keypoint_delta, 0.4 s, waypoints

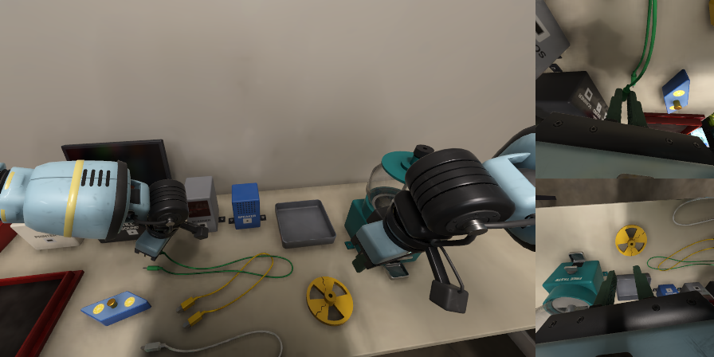R 180 358 214, -7 98 20, -95 0 -30, 30. L -282 485 323, -43 89 10, -22 1 -97, 11. Base. Camera 558, 0 62 78, 100 0 0

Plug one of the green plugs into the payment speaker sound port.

R500500500 L550472495511498552521499524 B500500500
